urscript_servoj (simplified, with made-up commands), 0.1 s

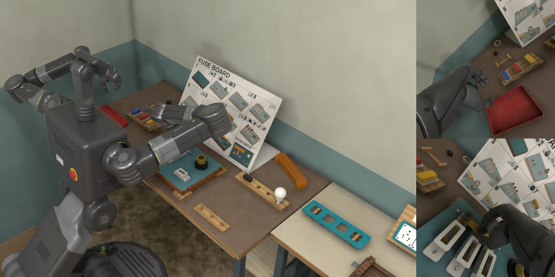R joints 113 18 -112 120 57 -70 100, 427 15 78, 0 0 -100, 98 21 0, 29, tips 16 26 124, 24 70 125, 6 70 125, -10 41 65, -22 40 58. L joints 141 103 -113 131 78 -79 29, 363 407 172, 0 0 -100, -100 0 0, 32, tips 15 -23 124, 24 -70 125, 7 -70 125, -10 -40 66, -21 -39 59. Torso joints 224. Base. Camera -507 -1193 1272, 53 58 -62, 74 -67 1
right: servoj([1.9702, 0.3091, -1.9461, 2.0926, 0.9936, -1.2265, 1.7508])
right: rq_move(179)
right: set_thumb([0.016, 0.026, 0.124])
right: set_index([0.024, 0.070, 0.125])
right: set_middle([0.006, 0.070, 0.125])
right: set_ring([-0.010, 0.041, 0.065])
right: set_little([-0.022, 0.040, 0.058])
left: servoj([2.4536, 1.7975, -1.9692, 2.2793, 1.3681, -1.3825, 0.5072])
left: rq_move(170)
left: set_thumb([0.015, -0.023, 0.124])
left: set_index([0.024, -0.070, 0.125])
left: set_middle([0.007, -0.070, 0.125])
left: set_ring([-0.010, -0.040, 0.066])
left: set_little([-0.021, -0.039, 0.059])
set_torso([0.224])
set_base([0.000, 0.000, 0.0000])

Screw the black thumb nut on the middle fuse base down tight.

right: servoj([1.9922, 0.4375, -1.9963, 2.0894, 1.0225, -0.8590, 1.2485])
right: rq_move(172)
right: set_thumb([0.015, 0.023, 0.124])
right: set_middle([0.007, 0.070, 0.125])
right: set_little([-0.021, 0.039, 0.059])
left: servoj([2.4542, 1.7990, -1.9680, 2.2777, 1.3688, -1.3832, 0.5043])
left: rq_move(169)
